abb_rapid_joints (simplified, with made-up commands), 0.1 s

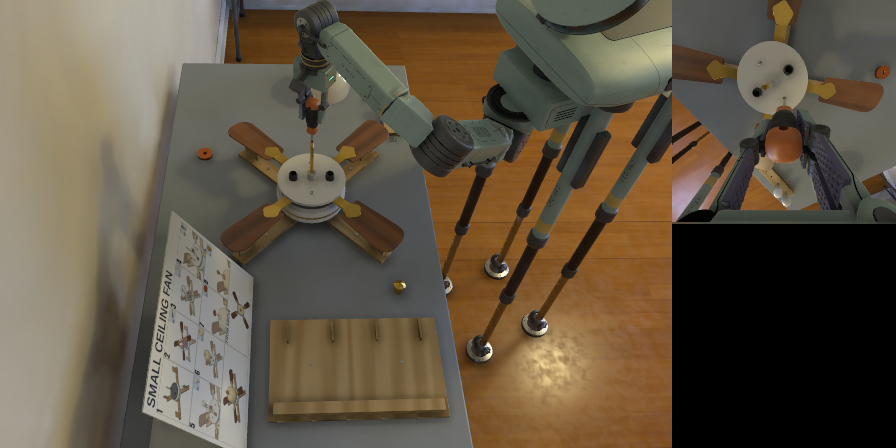R joints -31 119 71 92 60 105 -105, 655 -178 1054, 0 0 -100, 57 -82 0, 31. Torso joints 586. Base. Camera 1072 823 2042, -27 -54 -79, -92 39 5
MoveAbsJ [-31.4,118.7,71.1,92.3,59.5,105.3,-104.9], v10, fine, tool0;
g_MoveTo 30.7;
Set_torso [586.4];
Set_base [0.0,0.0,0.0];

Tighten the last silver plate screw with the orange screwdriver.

MoveAbsJ [-31.6,119.5,72.3,92.6,58.8,104.0,-130.6], v50, fine, tool0;
g_MoveTo 25.5;
Set_torso [587.3];
